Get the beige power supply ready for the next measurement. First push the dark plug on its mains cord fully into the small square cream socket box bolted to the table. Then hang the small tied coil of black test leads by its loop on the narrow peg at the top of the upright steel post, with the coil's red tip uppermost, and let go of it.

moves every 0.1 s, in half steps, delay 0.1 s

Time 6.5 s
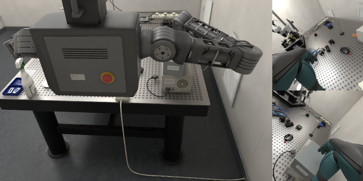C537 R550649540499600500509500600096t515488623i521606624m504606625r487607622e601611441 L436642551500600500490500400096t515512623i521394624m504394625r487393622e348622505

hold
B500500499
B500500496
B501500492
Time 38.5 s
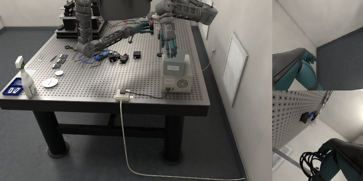C537 R525675679599500490510500599065t515508625i521589626m504588625r488584621e409672597 L535642523500600500479500598096t515512623i521394624m504394625r487393622e604622593

R538516496
R528528497
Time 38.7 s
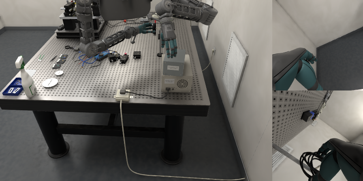C537 R530676679599500490510500599065t515508625i521589626m504588625r488584621e413672597 L535642522500600500479500598096t515512623i521394624m504394625r487393622e604622593

R515532499500500500500
R504530500
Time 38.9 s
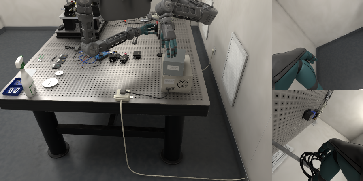C537 R533678678599500490510500599065t515508625i521589626m504588625r488584621e414672600 L535642522500600500479500598096t515512623i521394624m504394625r487393622e604622593

R498522501
R496512502
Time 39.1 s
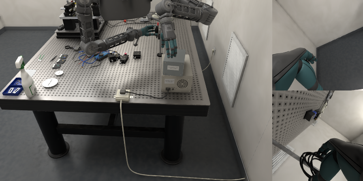C537 R534681678599500490510500599065t515508625i521589626m504588625r488584621e411672605 L535642523500600500479500598096t515512623i521394624m504394625r487393622e604622593

R498506501
hold
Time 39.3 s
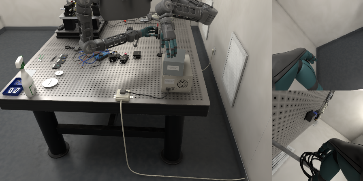C537 R534683678599500490510500599065t515508625i521589626m504588625r488584621e408672608 L535642523500600500479500598096t515512623i521394624m504394625r487393622e604622593

hold
Rt500524497i500486499m501492499r500497500
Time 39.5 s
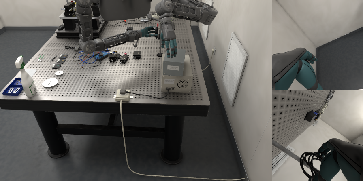C537 R534683678599500490510500599065t515508624i521589626m504588625r488584621e408672609 L535642523500600500479500598096t515512623i521394624m504394625r487393622e604621593

Rt500508500i500495500m500497500r500499500
Rt501499500i500501500m500501500r500501500
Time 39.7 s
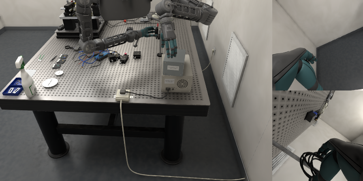C537 R534683678599500490510500599065t514508624i521588626m504588625r487584621e408672609 L535642523500600500479500598096t515512623i521394624m504394625r487393622e604622593

Rt501497500i500504500m500503500r500503500
Rt501496500i500505500m500505500r500505500
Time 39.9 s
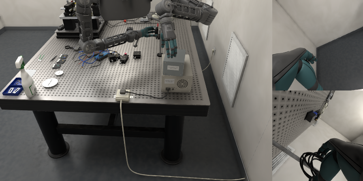C537 R534683678599500490510500599068t514506624i521589625m504589625r487585621e408672609 L535642523500600500479500598096t515512623i521394624m504394625r487393622e604622593

Rt501486499i500514499m500513500r500515500
Rt500488500i500510500m500510500
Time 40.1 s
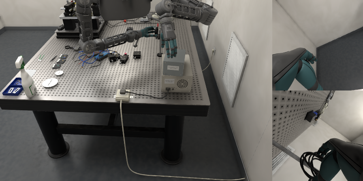C537 R534683678599500490510500599072t515504624i521592625m504591625r487587621e408672609 L535642523500600500479500598096t515512623i521394624m504394625r487393622e604622593

Rt500492500i500504500m500506500
hold
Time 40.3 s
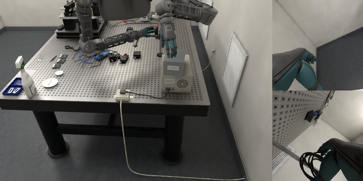C537 R534683678599500490510500599092t515494624i521602625m504600625r487598622e408672609 L535642523500600500479500598096t515512623i521394624m504394625r487393622e604622593

hold
Rt500501500
